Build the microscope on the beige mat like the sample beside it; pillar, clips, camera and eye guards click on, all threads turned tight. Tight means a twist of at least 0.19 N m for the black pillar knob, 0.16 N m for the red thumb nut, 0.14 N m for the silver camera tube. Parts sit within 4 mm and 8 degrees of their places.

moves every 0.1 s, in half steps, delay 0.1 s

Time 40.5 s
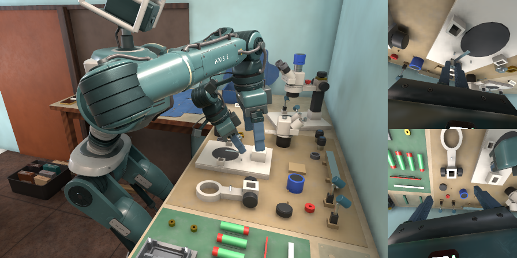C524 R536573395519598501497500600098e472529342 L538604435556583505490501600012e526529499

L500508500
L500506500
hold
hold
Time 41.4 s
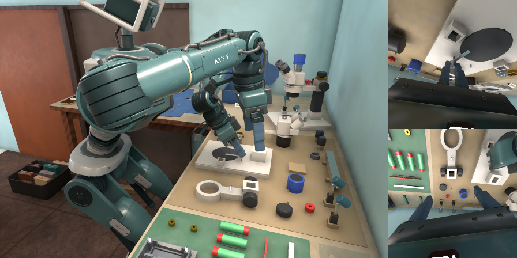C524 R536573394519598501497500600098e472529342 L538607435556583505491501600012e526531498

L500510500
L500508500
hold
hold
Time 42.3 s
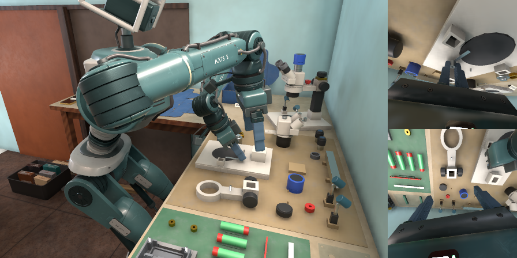C524 R536573395519598501497500600098e472529342 L538610435556583505491500600012e526533497

L503514500
L503520500502500504500
L504522501
L504524501499500504500
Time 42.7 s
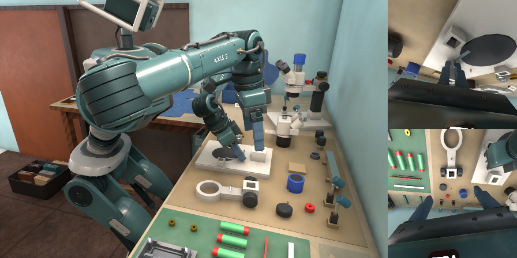C524 R535573395519598501497500600098e472529342 L538611435556583506490500599012e526533497

hold
hold
hold
L501514501500502503500
L500508500501502501500
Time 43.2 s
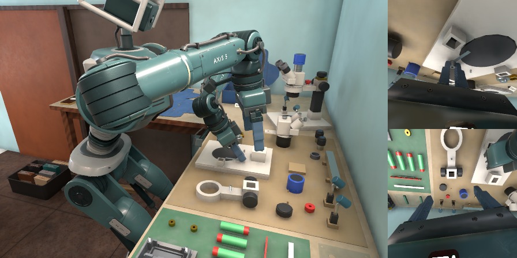C524 R535573395519598501497500600098e472529342 L538611435556583505490501600012e527534498

L497502500
L497498500500500500500
L497496500
hold
hold
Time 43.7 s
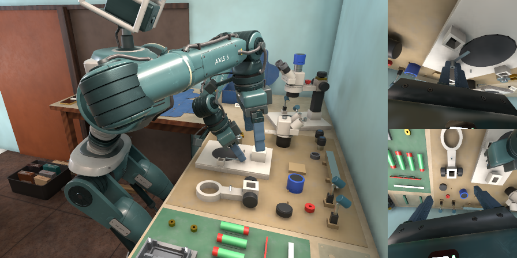C524 R536573394519598501497500600098e472529342 L538611435556583505490500600012e527533498

L497496500501500499510
hold
L497498500500500500500
hold
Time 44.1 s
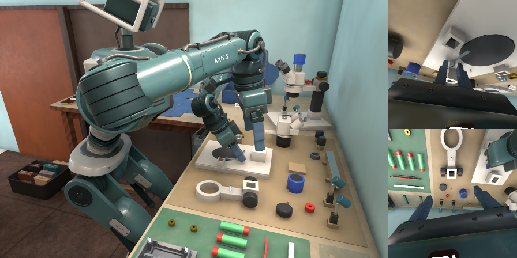C524 R536573395519598501497500600098e472529342 L538610435556582505490500600022e526533497

L501486501500500500506
L503458503500502500500
L512436516500508497500e498456538
L528426538500516497500e501448568
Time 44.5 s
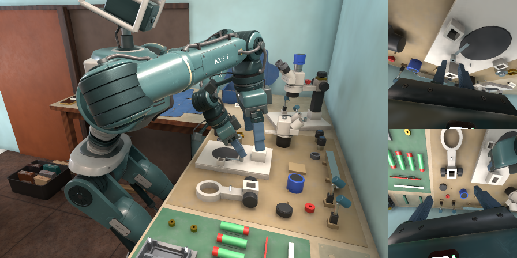C524 R536573394519598501497500600098e472529342 L539602437557582504493500600028e526528501

L542430559500522497500e504454598
L551438569500528494500e504464616
L554450575500530494500e499476625
L558460579500532494500e491490634
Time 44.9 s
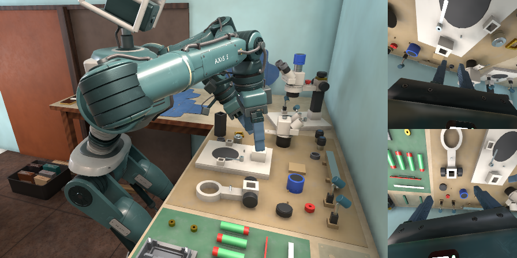C524 R536573394519598501497500600098e472529342 L547590449559580494510500600028e527521518

L558474582498534493500e484506635
L560484583498536493500e475518636
L559494584498536493500e468530632
L559506584498534493500e462540621
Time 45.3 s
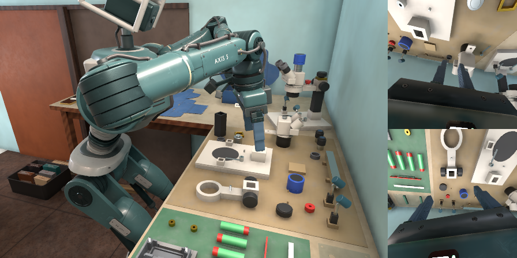C524 R536573395519598501497500600098e472529342 L562585469559577475538500592028e521523555

L557520583497534495500e457546609
L557530580497534495500e457550590
L554542578497532495500e459550576
L551552575497530495500e466546556
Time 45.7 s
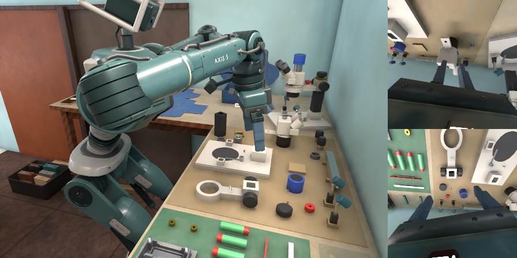C524 R536573395519598501497500600098e472529342 L574591488554574460560500580028e512534575

L547558558497526495500
L547560537498522496500
L539554516500514497500
L527540497500508500500
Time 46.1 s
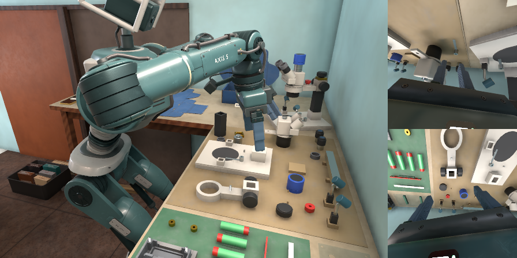C524 R536573395519598501497500600098e472529342 L582603497548572451571500570028e510540579

L516524488
L509514490
L505508494
L503506494
